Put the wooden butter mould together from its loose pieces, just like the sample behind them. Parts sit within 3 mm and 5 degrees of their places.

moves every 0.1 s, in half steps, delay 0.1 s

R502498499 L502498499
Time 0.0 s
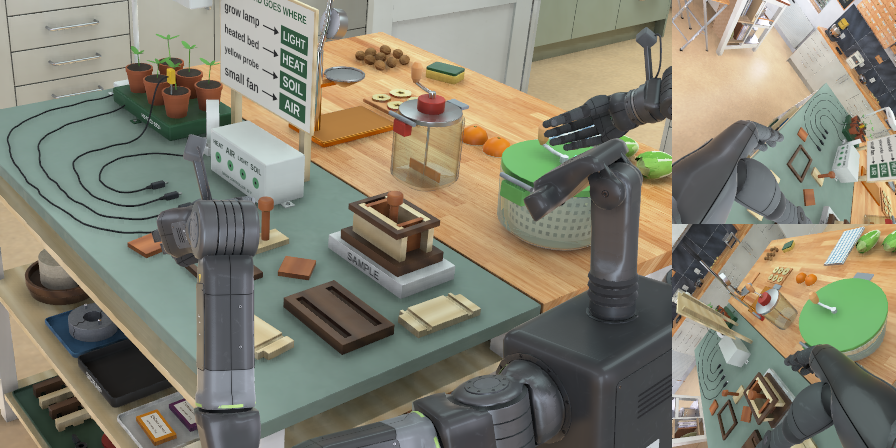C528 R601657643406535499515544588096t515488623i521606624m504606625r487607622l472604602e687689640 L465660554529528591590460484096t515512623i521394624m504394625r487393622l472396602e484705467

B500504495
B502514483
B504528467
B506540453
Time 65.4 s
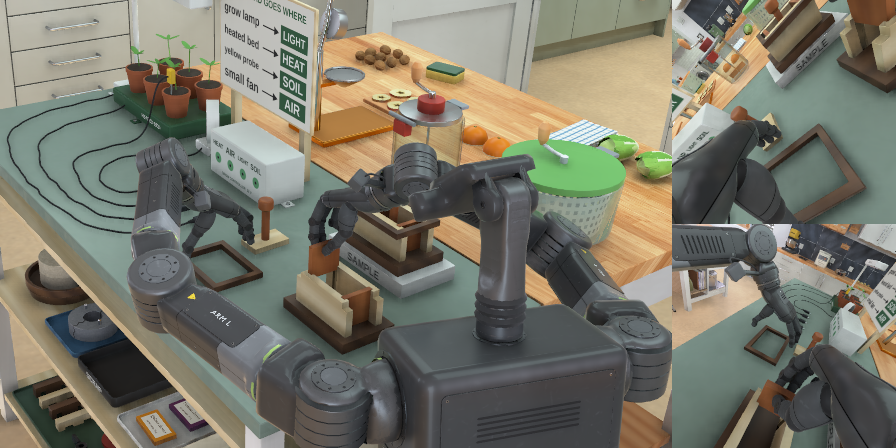C528 R506706614470595489435489576005t517540622i522561624m503559622r490540566l479539560e604702616 L458726645496600506420500440096t515519619i521388620m504387621r488386617l472389597e449694555

hold
R504504498498500501500
R504510498e507504501
R504520500
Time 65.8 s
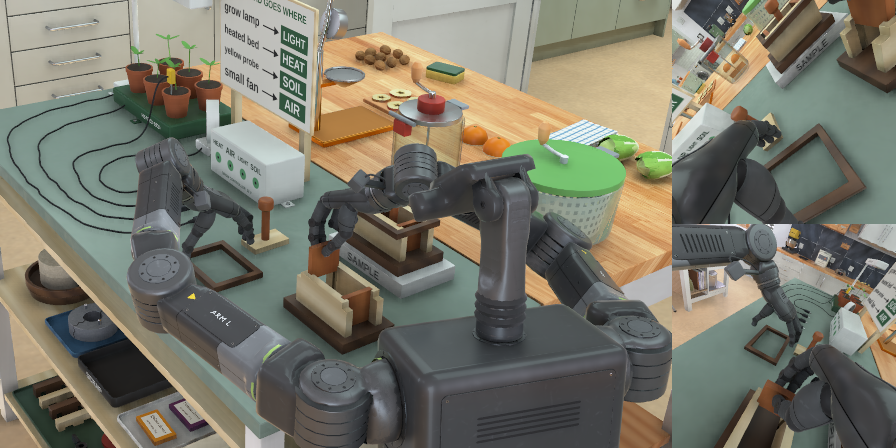C528 R506707614470595488435489576005t517540622i522561624m503559622r490540566l479539560e604702616 L458726645496600506420500440096t515519619i521388620m504387621r488386617l472389597e449694555

R503526501500498500500
R502536499
R502538499
R504536498
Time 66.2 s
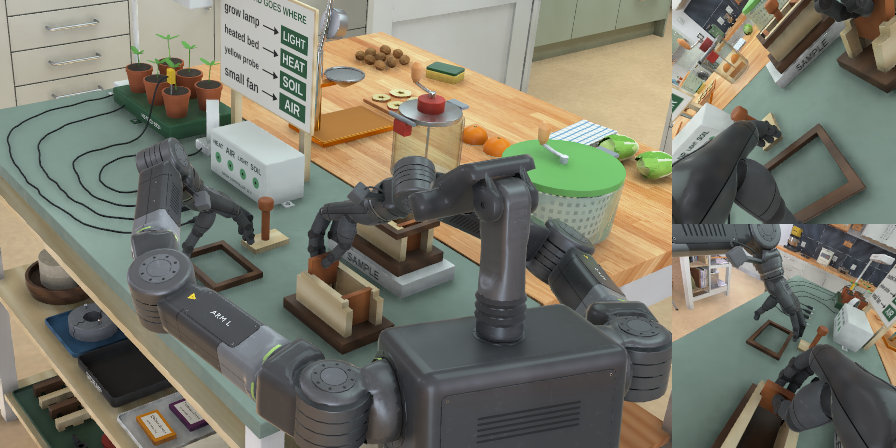C528 R506713614471595488435490575005t517540622i522561624m503559622r490540566l479539560e606705616 L458726645496600506420500440096t515519619i521388620m504387621r488386617l472389597e449694555

R504528498
R502518499
R501508497
hold
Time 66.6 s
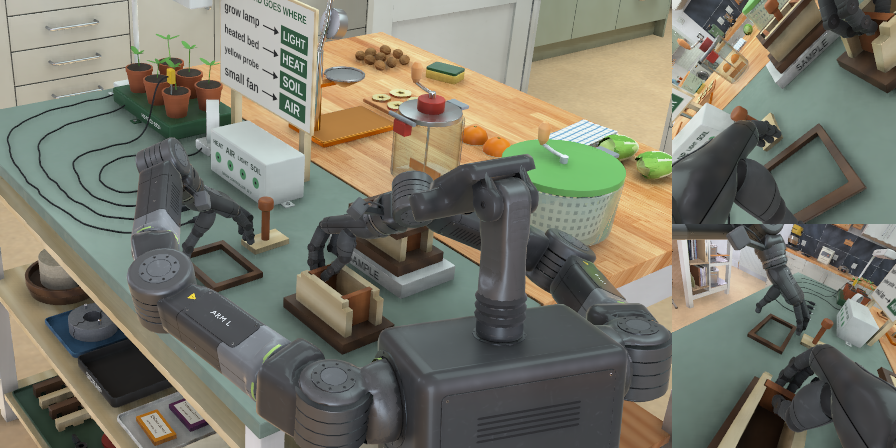C528 R506719615470595488435489575005t517540622i522561624m503559622r490540566l479539560e607710616 L458726645496600506420500440096t515519619i521388620m504387621r488386617l472389597e449694556

hold
Rt501508497i500496499m500497499 L501508497
Rt500503499i500498500m500499500 L501518497
R502496499t500499500i500501500m500501500 L499526498
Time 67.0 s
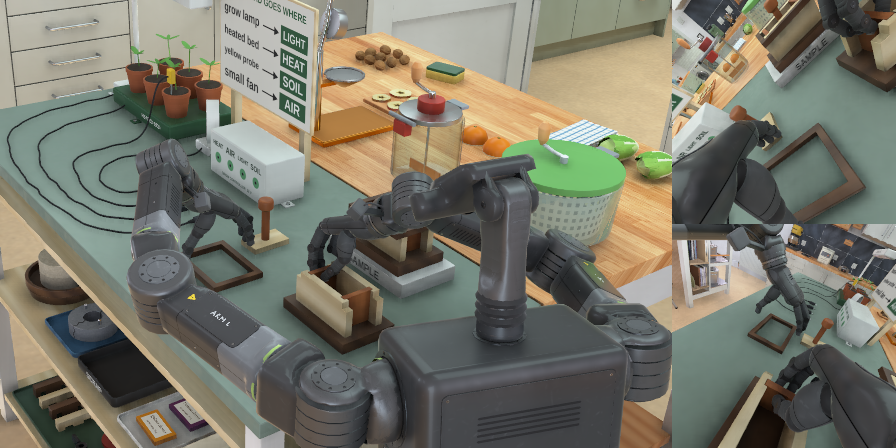C528 R506719614470595488435489575006t517540622i522561624m503559622r490540566l479539560e607710616 L458727644496600506420500440096t515519619i521388620m504387621r488386617l472389597e448694555

R502490499t500499500i500501500m500501500 L502528499
R504474498t500498500i500502500m500502500 L502524499
R504460498t500498500i500502500m500502500 L502516499
R504458498t500492501i500506500m500506501 L501506497
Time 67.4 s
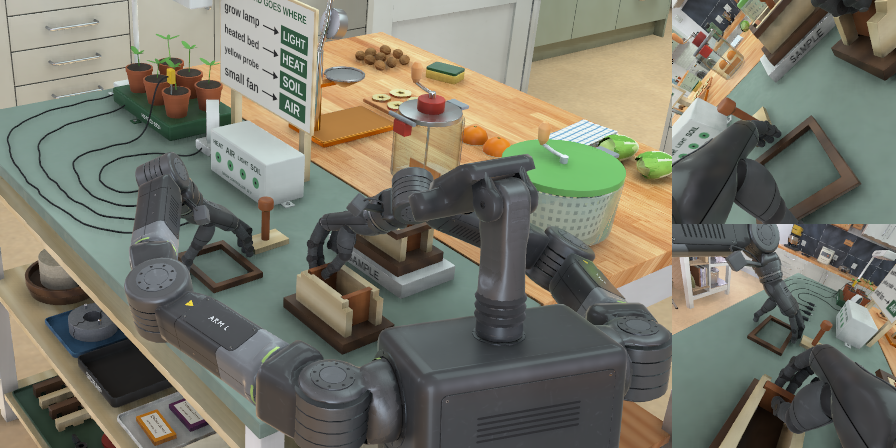C528 R506716614470595488435490575010t517537622i522563625m503561622r490540566l479539560e606709616 L457733645496600506420500440096t515519619i521388620m504387621r488386617l472389597e448697555

R502466499t499488502i501507501m501508502
R502480499t499489502m502507502 L504498498
Rt499493501m502504502
R504498498t499496500i500501500m502502501
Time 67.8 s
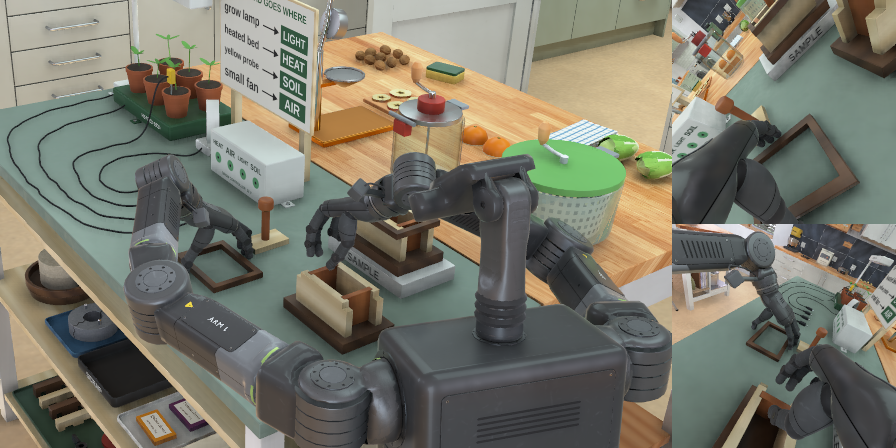C528 R506710614470595488435489575030t516525624i523570626m505570625r490540566l479539560e605705616 L457734645496600506420500440096t515519619i521388620m504387621r488386617l472389597e448698555

hold
Ri500501500
Rt500499500 Lt500494503i500503502m500504502
Lt501488505
Lt501495502m500504502
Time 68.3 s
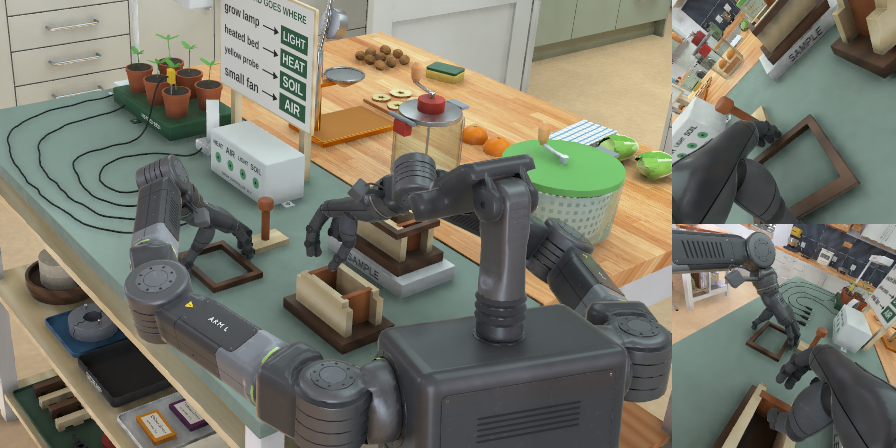C528 R506710614470595488435489575033t515523624i523571626m506571625r490540566l479539560e605705616 L457734645496600506420500440096t515516621i521389621m504389623r488386617l472389597e448698555

Lt502491503i500503501m500504502
Lt501493502i500503501m500505501
Lt501493502i500503501m500505501
Lt501491502m500506501
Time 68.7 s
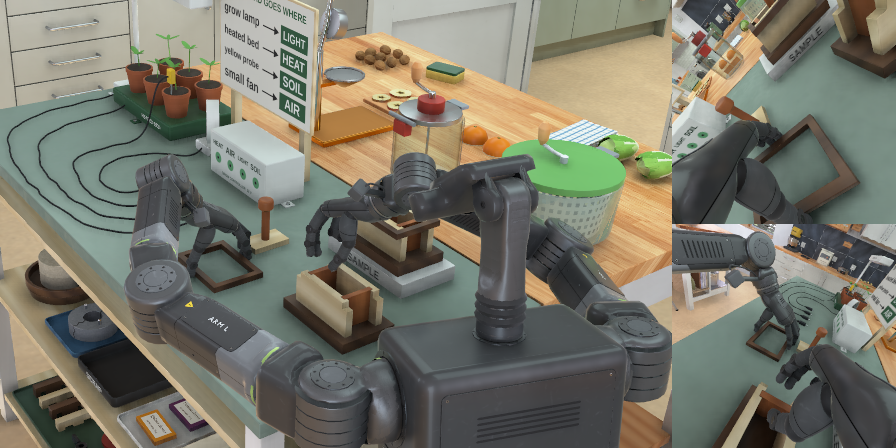C528 R506710614470595488435489575033t515523624i523571626m506571625r490540566l479539560e605705616 L457734645496600506420500440096t516508624i521392622m504393624r488386617l472389597e448698555

Lt502487503
Li501503501
Lm501506501
Li501503501
Lt502488502
hold
R504496498
R512492501 L503490496
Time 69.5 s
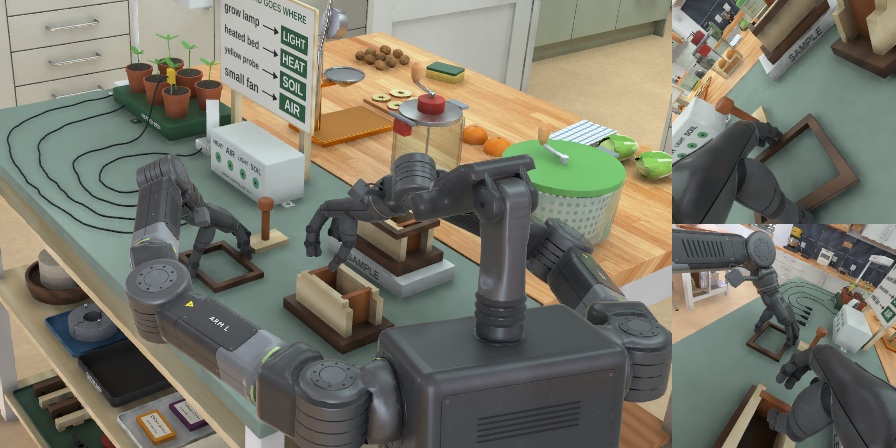C528 R506710614470595488435489575033t515523624i523571626m506571625r490540566l479539560e605705616 L457734645495600506420500440096t518507624i522391622m505392624r488386617l472389597e448698555

R525486506502502499500 L505478496
R545476512504502500500 L510456493e501474497
R560466514505500502500 L518436487
R570462518505500502500 L531420476502500499500
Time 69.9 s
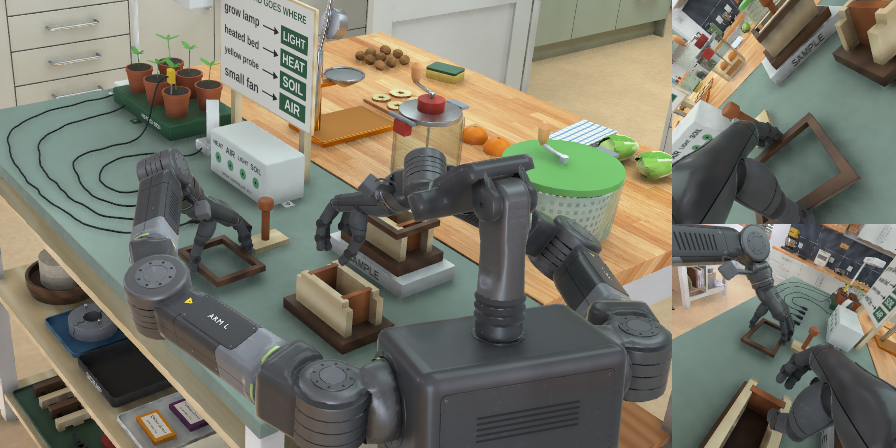C528 R514706617470595490435487575034t515523624i523571626m506571625r490540566l479539560e612703617 L459726644496600506420500440096t519507624i522391622m505392624r488386617l472389597e447693554

R576466519506500499500 L543418469502500499500
R576468521506500499500e565486498 L551418463504500498500
R578470520506500499500 L557424457
R578474520506502499500 L567436450502500499500
